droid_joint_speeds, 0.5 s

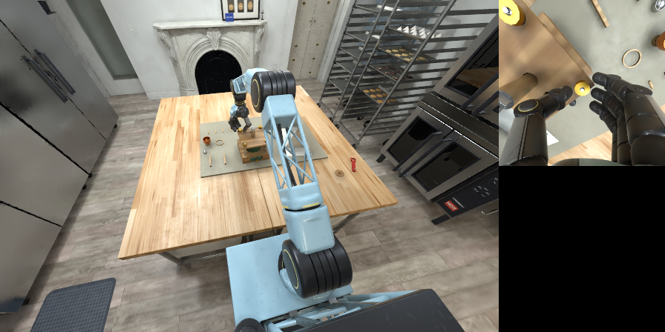R joints 0 55 4 63 -4 62 -43, 920 40 1088, 0 0 -100, 67 75 0, 33, tips 0 -29 176, 30 27 178, 0 27 178, -30 27 178. Torso joints 645. Base. Camera 15 186 1791, 62 -14 -77, -22 -98 0

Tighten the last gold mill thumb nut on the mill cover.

[0.17, 0.04, 0.37, -0.03, -0.34, 0.05, -1.54, 0.78, 0.000, 0.000, 0.000, 0.000, 0.000, 0.000, 0.000, 0.000, 0.000, 0.000, 0.000, 0.000, 0.000, 0.000, 0.000, 0.000]
